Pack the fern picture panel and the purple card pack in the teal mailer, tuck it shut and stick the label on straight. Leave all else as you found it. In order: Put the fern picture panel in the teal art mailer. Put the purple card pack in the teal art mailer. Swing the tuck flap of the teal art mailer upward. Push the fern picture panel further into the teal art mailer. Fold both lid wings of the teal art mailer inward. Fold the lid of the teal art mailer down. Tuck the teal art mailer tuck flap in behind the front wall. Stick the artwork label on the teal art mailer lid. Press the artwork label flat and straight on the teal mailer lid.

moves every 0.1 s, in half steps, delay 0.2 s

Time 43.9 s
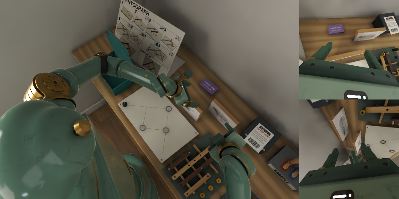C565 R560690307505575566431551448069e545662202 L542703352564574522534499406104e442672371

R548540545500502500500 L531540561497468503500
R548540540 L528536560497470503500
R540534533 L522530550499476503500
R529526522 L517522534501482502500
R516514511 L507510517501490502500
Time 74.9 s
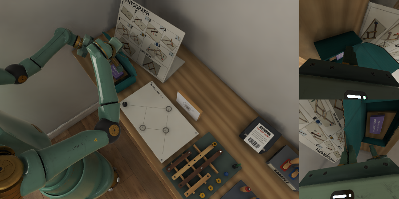C565 R455684401518572567434559453002e455669295 L423721426575566496560434545000e339683370

R491510495533500455500
R491512495531500456500
R491512495533502455500
R491512495532502453500
R494512496530502454500
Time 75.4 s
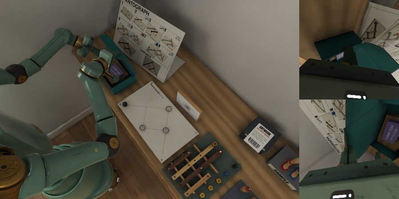C565 R453686399541536584466591477002e452680284 L423721426575566496560434545000e339682370

R497512497531502456500e479522487
R495512498531500456500e481516495
R495512498530500459500e479512502
R495510498521500469500
R495506498512500482500
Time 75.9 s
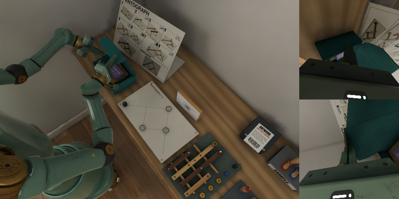C565 R451689398547490588508599507002e446686281 L423721426575566496560434545000e339682370

hold
R501498502496502506500
R505494502485502520500
R506492504479502531500
R508490503476502539500
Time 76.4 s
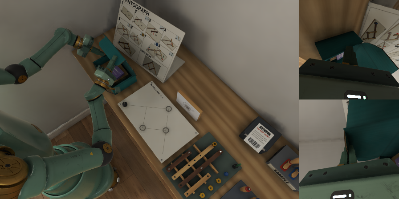C565 R451690397546483587516598511002e446686281 L423721426575566496560434545000e339682370

R508488503471502543500e518484507
R509488505471500543500e521478517
R507490506473500542500e519476522
R504490505477500536500e514478522
R503492503483498527538
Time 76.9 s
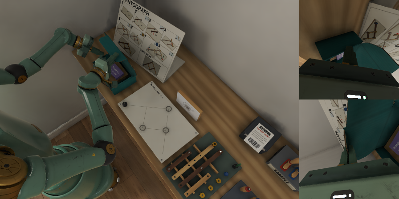C565 R453687399545527585476596483002e450682284 L423721426575566496560434545000e339683370

R501496502491498515500
hold
R501496502502500499500
R499496498502500499507 L499506498
R495492489499500503500 L499488498
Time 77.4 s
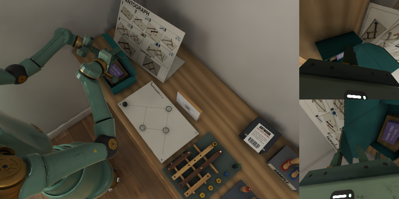C565 R453685399539544581460587472040e451679287 L423721426575566496561434545000e339683370

R490484478496500506514 L498462501
R487474464493500509500 L495430504
R483472451490502511512 L489414505503498501533e499498503
R489492439488504512500 L481416502508496499500e492508492
R497516434485506511507 L476424495511494495540
